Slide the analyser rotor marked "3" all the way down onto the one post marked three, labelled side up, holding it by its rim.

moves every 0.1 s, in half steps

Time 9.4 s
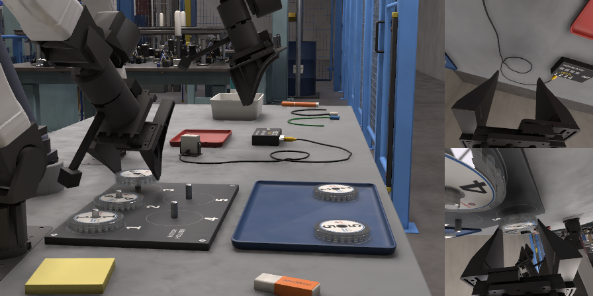C510 R469559505531568566409501542069 L516541586540590486518507598075

R498520501
R498518501
R498514504
R499510503
hold
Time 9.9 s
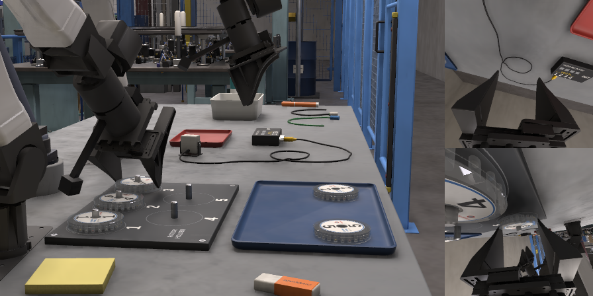C510 R469561505531569566409501542069 L516541586540590486518507598075

hold
R500500500500500500500
hold
hold
hold
R500500500500500500510
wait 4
R497492499
R495484496501498502500
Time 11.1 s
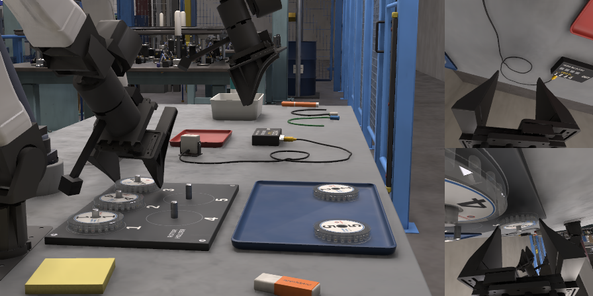C510 R469561505531569566409500542075 L516541586540590486518507598075

R494468490
R489454486
R488434479502500499500
R486422473
R487422470
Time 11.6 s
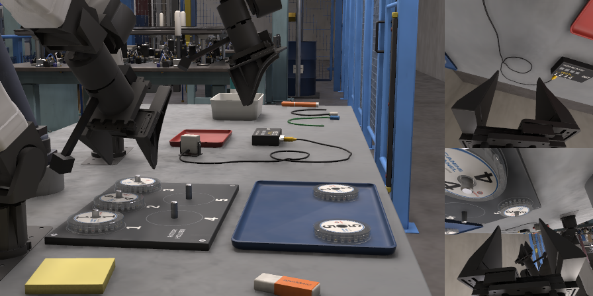C510 R467551501530569566409500542075 L516541585540590486518507598075

R487430475
R489448481
R492462486
R495476491
hold
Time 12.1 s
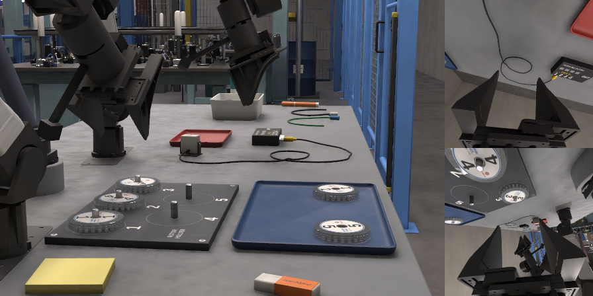C510 R465541497530569566409500541075 L516541586540590486518507598075

hold
hold
hold
hold
hold
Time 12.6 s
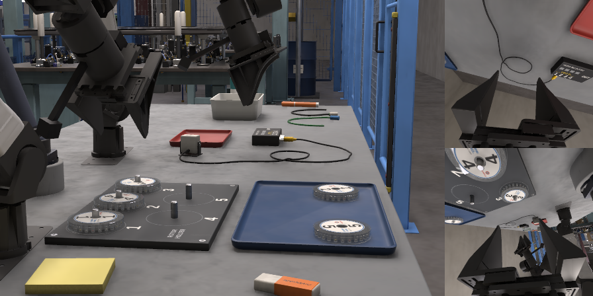C510 R465541497530569566409500541075 L516541586540590486518507598075

hold
hold
hold
hold
hold
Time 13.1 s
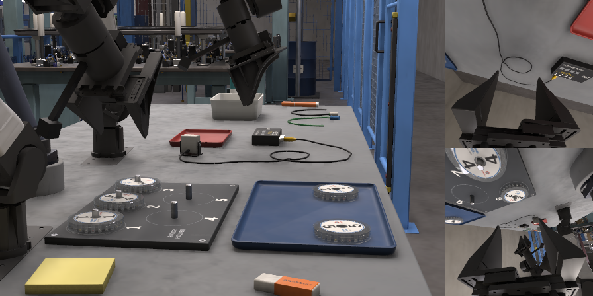C510 R465541497530569566409500541075 L516541586540590486518507598075

done
